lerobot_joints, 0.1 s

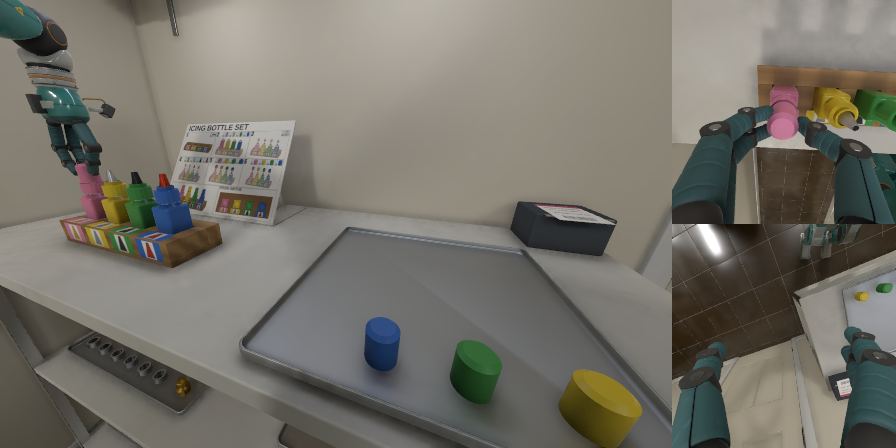R joints -16 141 45 87 -44 96 117, 398 -317 367, 0 0 -100, 0 100 0, 126, tips 0 -75 146, 12 74 147, -12 74 147. L joints 67 114 -87 54 -57 80 -119, 228 785 157, 1 2 -100, 31 -95 -1, 22, tips 0 21 145, 12 -19 147, -12 -19 146. Torso joints 474. Base. Head 39 20. Camera 180 58 207, 73 59 -34, 63 -78 0
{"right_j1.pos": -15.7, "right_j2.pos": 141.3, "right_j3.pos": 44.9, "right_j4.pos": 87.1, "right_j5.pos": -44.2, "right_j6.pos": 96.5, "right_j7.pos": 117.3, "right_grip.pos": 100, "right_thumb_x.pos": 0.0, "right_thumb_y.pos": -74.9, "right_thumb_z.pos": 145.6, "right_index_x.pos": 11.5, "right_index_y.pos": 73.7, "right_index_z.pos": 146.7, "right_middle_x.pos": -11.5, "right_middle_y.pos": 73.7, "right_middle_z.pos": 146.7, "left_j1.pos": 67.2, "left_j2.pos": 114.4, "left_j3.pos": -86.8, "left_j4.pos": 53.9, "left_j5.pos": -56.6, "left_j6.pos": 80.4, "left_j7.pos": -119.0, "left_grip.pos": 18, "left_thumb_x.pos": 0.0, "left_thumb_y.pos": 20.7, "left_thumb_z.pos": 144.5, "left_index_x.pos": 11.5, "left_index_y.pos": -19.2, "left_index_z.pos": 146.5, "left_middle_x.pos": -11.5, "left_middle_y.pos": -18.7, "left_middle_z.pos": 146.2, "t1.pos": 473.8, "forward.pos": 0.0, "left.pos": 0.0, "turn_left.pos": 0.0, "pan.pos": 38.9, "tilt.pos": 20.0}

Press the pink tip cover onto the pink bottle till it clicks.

{"right_j1.pos": -15.7, "right_j2.pos": 141.4, "right_j3.pos": 44.9, "right_j4.pos": 87.0, "right_j5.pos": -44.2, "right_j6.pos": 96.5, "right_j7.pos": 117.3, "right_grip.pos": 100, "right_thumb_x.pos": 0.0, "right_thumb_y.pos": -74.9, "right_thumb_z.pos": 145.6, "right_index_x.pos": 11.5, "right_index_y.pos": 73.6, "right_index_z.pos": 146.8, "right_middle_x.pos": -11.5, "right_middle_y.pos": 73.6, "right_middle_z.pos": 146.8, "left_j1.pos": 67.0, "left_j2.pos": 114.2, "left_j3.pos": -87.1, "left_j4.pos": 53.8, "left_j5.pos": -56.1, "left_j6.pos": 80.0, "left_j7.pos": -118.9, "left_grip.pos": 6, "left_thumb_x.pos": 0.0, "left_thumb_y.pos": -8.4, "left_thumb_z.pos": 130.5, "left_index_x.pos": 11.5, "left_index_y.pos": 5.0, "left_index_z.pos": 135.6, "left_middle_x.pos": -11.5, "left_middle_y.pos": 5.0, "left_middle_z.pos": 135.5, "t1.pos": 473.6, "forward.pos": -0.1, "left.pos": 0.1, "turn_left.pos": 0.0, "pan.pos": 38.9, "tilt.pos": 20.0}
